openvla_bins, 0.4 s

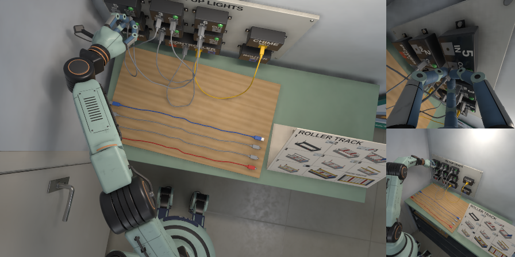R -202 -325 858, 34 -76 55, 73 -15 -67, 7, tips 0 -14 146, 5 3 142, -12 8 146. Base. Camera 2015, 2 -8 -100

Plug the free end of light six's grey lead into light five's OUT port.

128 125 128 128 128 128 0 128 128 128 128 128 128 128 128 128 128 128 128
